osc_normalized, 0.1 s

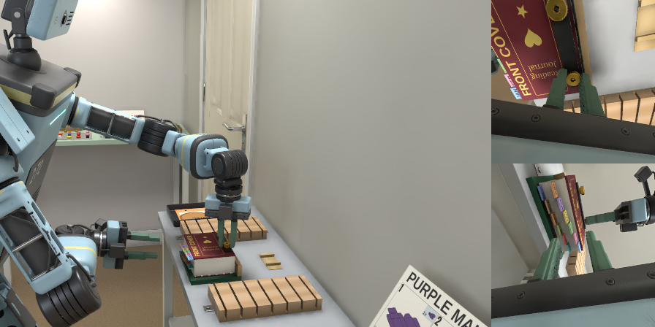R 358 43 73, 98 15 -14, 14 3 99, 36. L 546 33 88, 0 -1 -100, 96 -27 0, 19. Base. Camera 411 -1245 665, 13 95 -27, 99 -12 4

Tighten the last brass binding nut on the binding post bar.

[0.000, 0.000, 0.000, 0.000, 0.000, 0.000, 0.34, 0.003, 0.000, 0.000, 0.000, -0.003, -0.305, 1.00, 0.000, 0.000, 0.000]
